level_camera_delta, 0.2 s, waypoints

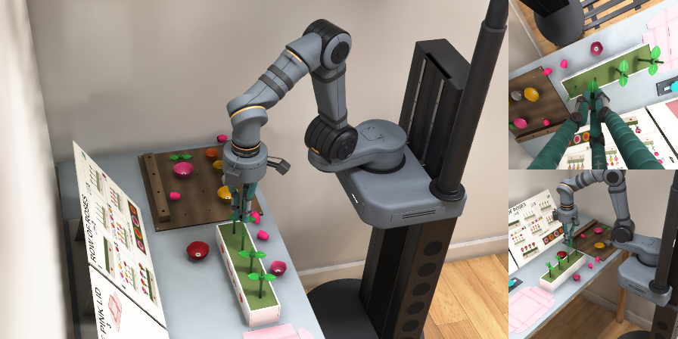R 24 1156 1246, 0 100 1, 59 1 -81, 12. Base. Camera 1332, 3 63 77, 100 -5 0

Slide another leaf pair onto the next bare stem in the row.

R503503496500499500496 B500500500
